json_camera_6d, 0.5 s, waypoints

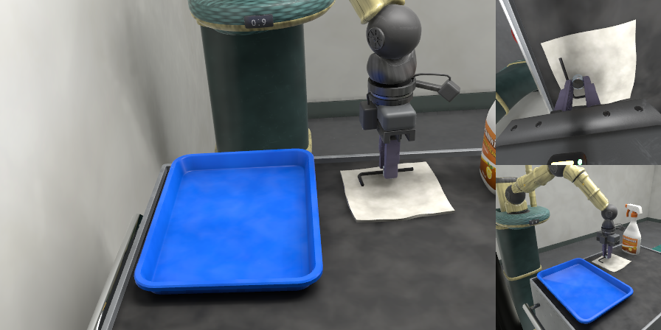R 228 1 936, 9 86 51, 4 51 -86, 21. Camera 1482, -9 -86 -50
{"arm": {"position": [0.228, 0.001, 0.936], "rotation": [0.995, -0.099, -0.009, 0.043, 0.508, -0.861], "gripper": 0.021}}

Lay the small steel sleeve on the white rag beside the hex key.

{"arm": {"position": [0.228, 0.009, 0.939], "rotation": [0.995, -0.101, -0.009, 0.043, 0.506, -0.861], "gripper": 0.000}}
